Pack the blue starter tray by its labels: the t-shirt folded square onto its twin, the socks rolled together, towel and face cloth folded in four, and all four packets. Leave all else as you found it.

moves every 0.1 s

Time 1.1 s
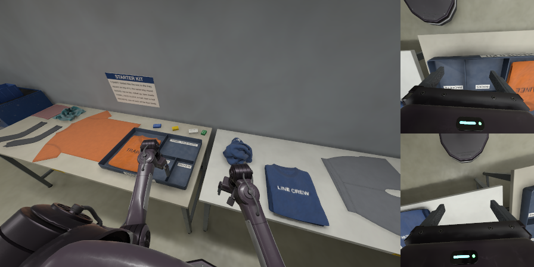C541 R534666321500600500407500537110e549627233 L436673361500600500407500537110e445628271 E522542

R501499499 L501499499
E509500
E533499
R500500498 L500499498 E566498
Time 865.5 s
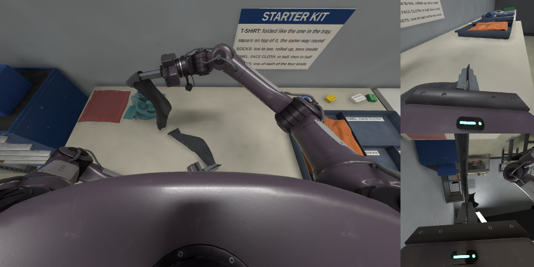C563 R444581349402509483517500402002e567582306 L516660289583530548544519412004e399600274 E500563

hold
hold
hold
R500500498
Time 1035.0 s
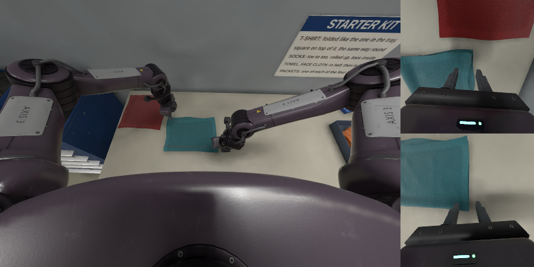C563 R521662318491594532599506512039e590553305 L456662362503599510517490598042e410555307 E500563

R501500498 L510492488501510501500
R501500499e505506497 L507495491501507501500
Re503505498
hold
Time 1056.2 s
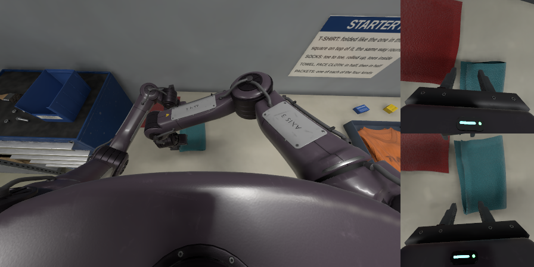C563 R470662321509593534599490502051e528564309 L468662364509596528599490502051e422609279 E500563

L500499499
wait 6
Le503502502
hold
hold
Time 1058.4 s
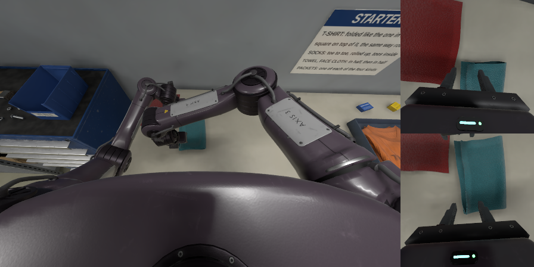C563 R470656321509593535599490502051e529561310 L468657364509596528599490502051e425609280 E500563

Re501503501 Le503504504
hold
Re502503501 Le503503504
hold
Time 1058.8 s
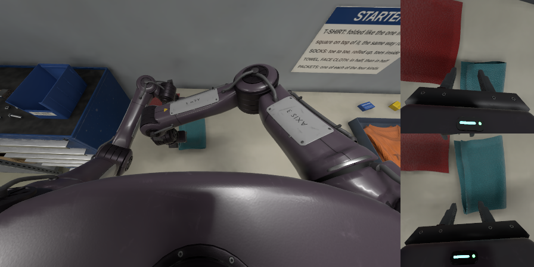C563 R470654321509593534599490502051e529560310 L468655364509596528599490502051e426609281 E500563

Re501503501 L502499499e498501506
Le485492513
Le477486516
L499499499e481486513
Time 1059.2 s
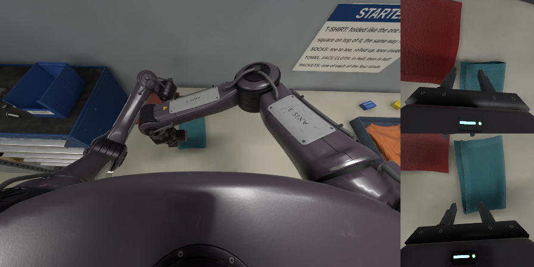C563 R470652321509593534599490502051e529559311 L468652364509596528599490502051e420604285 E500563

Le488491510
Le492494508
Le494495507
hold
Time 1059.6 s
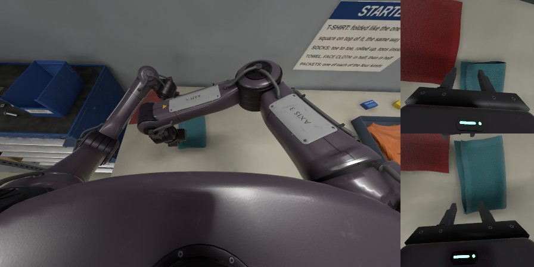C563 R470650321509593534599490502051e530558311 L468651364509596528599490502051e416599288 E500563

Le496496505
hold
Le497496505
hold
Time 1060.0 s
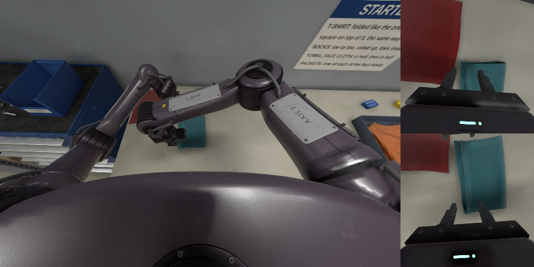C563 R470649321509593534599490502051e530557311 L468650364509596528599490502051e414597290 E500563

hold
Le498497504
hold
hold
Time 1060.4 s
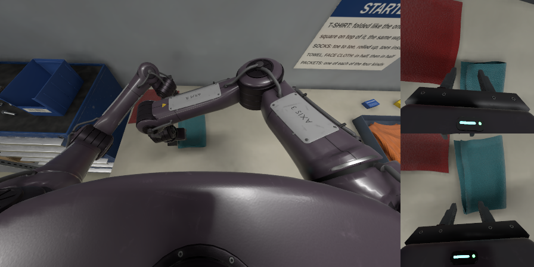C563 R470648321509593534599490502051e530557311 L468649364509596528599490502051e413596291 E500563

hold
hold
hold
R502502499499500499500 L501501497499500498500e497498501
R504505500497501498500e496497499 L502503496497501495500e494497501
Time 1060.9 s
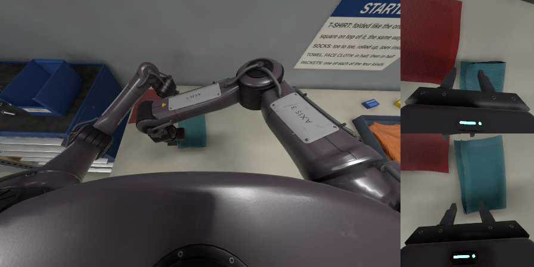C563 R470648321510594534599489502051e530557311 L468649364511596527599489502051e412595291 E500563

R504508500494502496500e491494498 L502506495496501492500e491495500
R504511500493501494503e487495496 L503510494494501490503e490495498
R504513500493501494500e486501495 L502512495494502489500e491495499
R503514500493501495500 L502513497494502489500e493495500
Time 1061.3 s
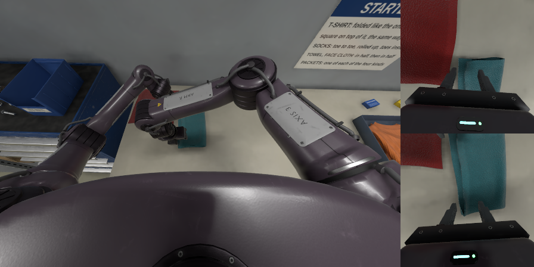C563 R472653322518595525598482501054e525555309 L469653362525595519597475501051e408593290 E500563

R503515499496501497500 L502514498
R502516499 L502515498499500498500
R501513499500500500500 L502513498
R501509499e500510498 L501509499
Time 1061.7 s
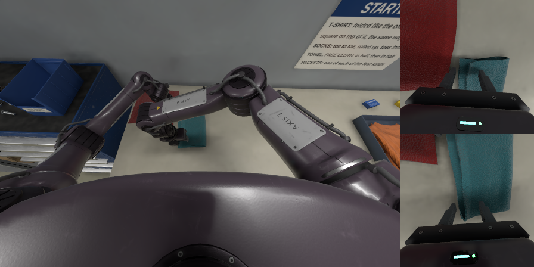C563 R472659322521596521598479501054e522559307 L469659361530594516595469501054e408594289 E500563

R501505499e502508499 L500505499
hold
L501499499
hold
hold
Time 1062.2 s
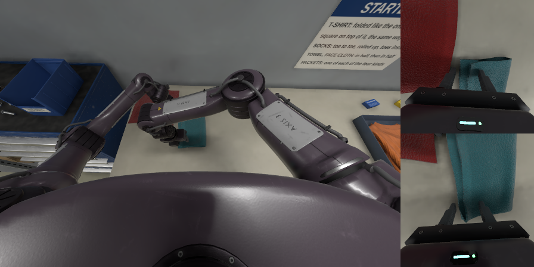C563 R472661322521596521598479501054e523561307 L469661362530594516595469502054e408594289 E500563

hold
L502499499500500500504
R502499499500500500505 L503499499500500500512
R503500499 L504498499
R503500499500500500506 L504498499500500500516
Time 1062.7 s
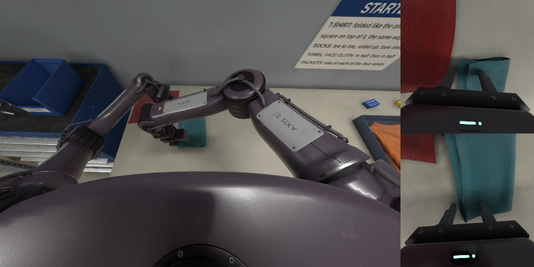C563 R473661322521596520598479501057e523561308 L470661362530594516595469502064e408594289 E500563

L504499499
R502500499 L503499499
hold
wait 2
L501500498
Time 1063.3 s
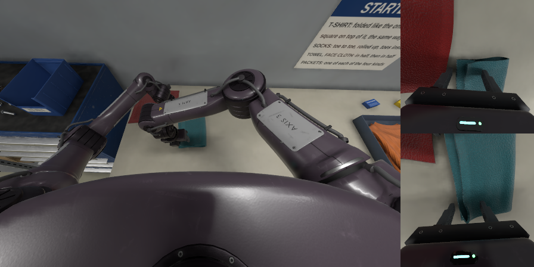C563 R473661322521596520598479501060e523561308 L471661362531594516595469502070e409594289 E500563

R501501499 L501501498
R501502499 L501502499
R501502499 L500502499
R501502499 L501503499
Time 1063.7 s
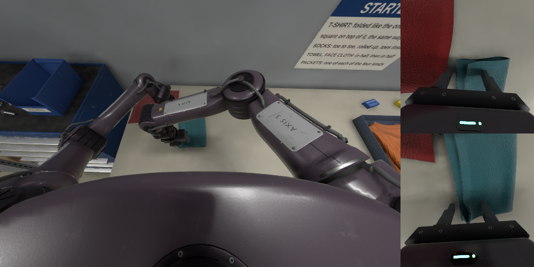C563 R473662322521596520598479501060e523562308 L471661362530594516595469502070e409594289 E500563

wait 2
R501501499
R501502499
L501502499
R502501499500500500494 L501502499500500500493
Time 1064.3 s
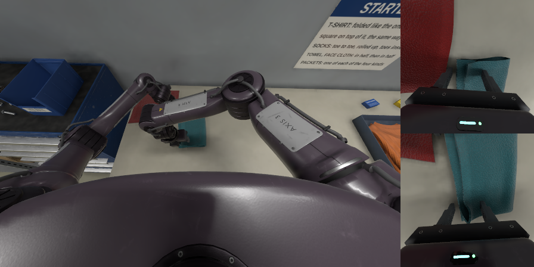C563 R473663322521596521598479501060e523562308 L471661362530594516595470502070e409594290 E500563

R503501499 L502502499
R504501499500500500492 L504502499500500499492
L506501499500501499492
R505501499 L506501499
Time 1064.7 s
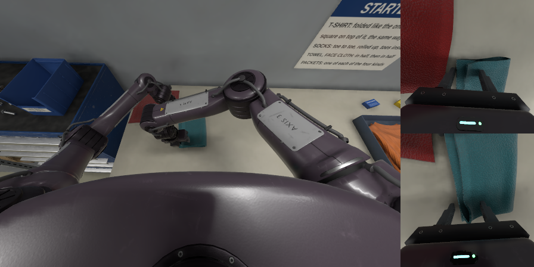C563 R473662322520596521598479501060e524562308 L472662362530594515595470501057e410594290 E500563

R506501499 L506500500501500499492
R505501499500500500492
R504500499 L504500499500500500492
R503500499500500500492 L504501499500500500500
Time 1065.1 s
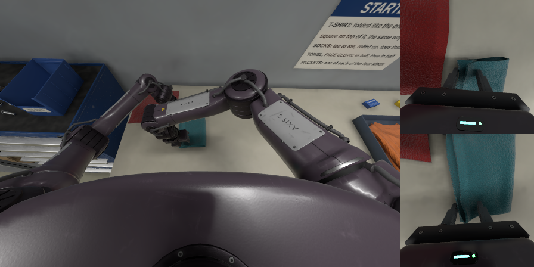C563 R474663322521596521598479501046e525562308 L473662362530594516595469501042e410595290 E500563

R504501500 L504501499500500500492
R504502499500500500492 L503501499
R504501499 L503501499500500500492
R503501499500500501492 L504501499
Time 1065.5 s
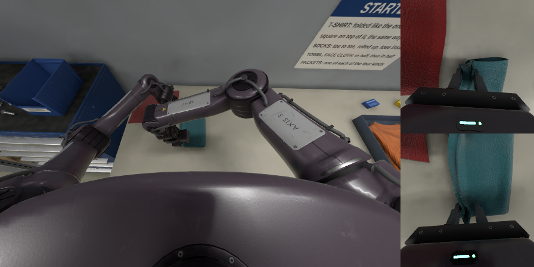C563 R475663322521596521598478501031e525562309 L474663362530594516595469501027e411595290 E500563

R503502499 L503502499500500500492
R503502499500500500492 L504502499
L503502499500500500492
R503502499500500501492 L504502499
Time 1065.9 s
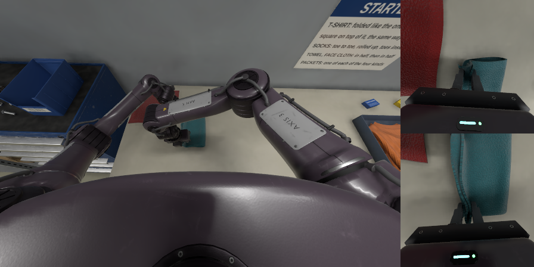C563 R476663323521595521598478501019e526562309 L475663362531594516595469501017e412595291 E500563

R504502499 L504503499500500501493
R504503499499500501493 L504502499
R504502499499500500500 L503502499
L502502499
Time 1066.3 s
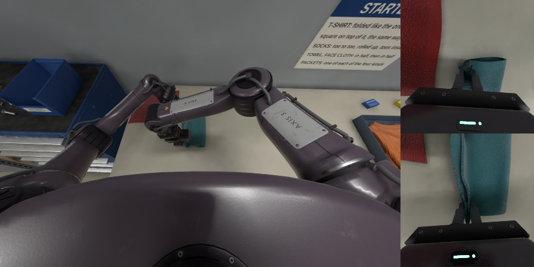C563 R477662323520596521598479501013e527561310 L476663362530594516595469501015e412595291 E500563

L502502499500499500494
R503502499500500500495
L501502499
hold
hold
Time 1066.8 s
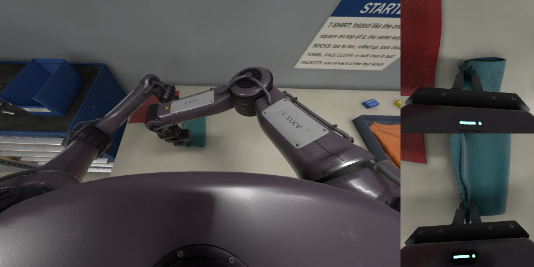C563 R477662323520596521598479501013e527561310 L477663362531594516595469501015e412595291 E500563

R503500499 L502499499500500501500
R504496499499500501500 L503495499500500502500
R505492499499500502492e507490504 L504491499500500503500
R505489499500500503500e508483505 L504487499500500504500
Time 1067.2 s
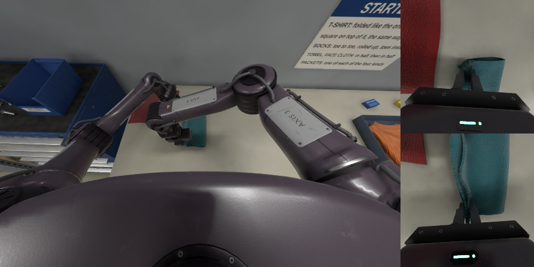C563 R478660322519596520598480501011e529559310 L477661362528595516596471501015e413594292 E500563

R505486498500500503500e510484505 L503485499500500504492
R505485498499499503500 L503485499500500504500e505489511
R504485499499499503500 L504485499500500504500e504485513
R504486499500500503496e510487503 L504485499500500504500e503484514
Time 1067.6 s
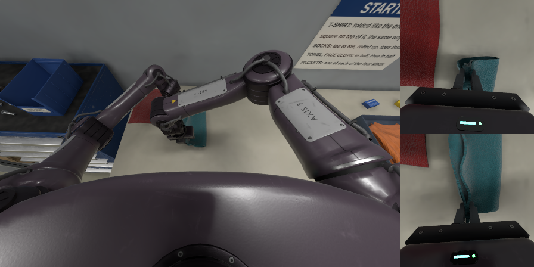C563 R479654322514597520599485502010e534554313 L478655362523596516597477501013e414590296 E500563

R503489499500500502500e505485502 L503487499500500503495e503486511
R503492499e503488501 L501491499500500502500e503489508
R502495499500500501500e502493501 L501495499500499501495
hold
